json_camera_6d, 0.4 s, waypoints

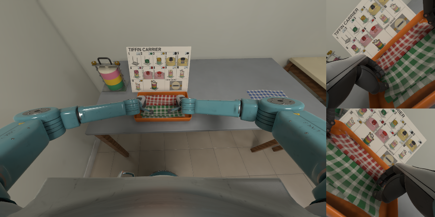R 100 -9 708, 0 49 87, 0 -87 49, 23, tips 15 28 124, 21 66 125, 4 66 125. L -126 -5 705, 0 48 88, 1 88 -48, 24, tips 14 -28 125, 21 -66 126, 4 -66 126. Base. Head 0 55. Camera 611, 0 -57 -82
{"right": {"position": [0.100, -0.009, 0.708], "rotation": [-1.000, 0.005, 0.003, -0.003, -0.874, 0.485], "gripper": 0.023, "thumb": [0.015, 0.028, 0.124], "index": [0.021, 0.066, 0.125], "middle": [0.004, 0.066, 0.125]}, "left": {"position": [-0.126, -0.005, 0.705], "rotation": [1.000, -0.003, 0.005, 0.006, 0.876, -0.482], "gripper": 0.024, "thumb": [0.014, -0.028, 0.125], "index": [0.021, -0.066, 0.126], "middle": [0.004, -0.066, 0.126]}, "base": [0.000, 0.000, 0.000], "head": [0.001, 0.961]}

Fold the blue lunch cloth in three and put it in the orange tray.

{"right": {"position": [0.101, -0.048, 0.656], "rotation": [-1.000, 0.005, 0.003, -0.003, -0.875, 0.485], "gripper": 0.024, "thumb": [0.015, 0.027, 0.124], "index": [0.021, 0.066, 0.125], "middle": [0.004, 0.066, 0.125]}, "left": {"position": [-0.126, -0.044, 0.653], "rotation": [1.000, -0.003, 0.005, 0.005, 0.875, -0.484], "gripper": 0.024, "thumb": [0.015, -0.028, 0.125], "index": [0.021, -0.066, 0.126], "middle": [0.004, -0.066, 0.126]}, "base": [0.000, 0.000, 0.000], "head": [0.001, 0.960]}
